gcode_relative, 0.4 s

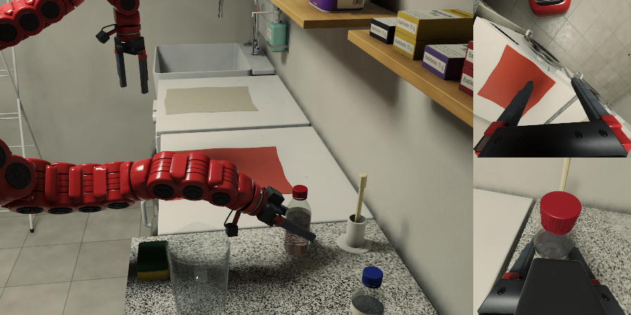R 606 -635 57, 62 -50 -60, -62 -78 0, 55. L 666 -27 250, 0 0 -100, 0 100 0, 80. Camera -188 -1060 688, 70 55 -46, 61 -79 0

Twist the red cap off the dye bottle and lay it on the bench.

T1 G91 G1 X-0.6 Y0.6 Z1.9 A0.0 B0.0 C0.0 S45.2
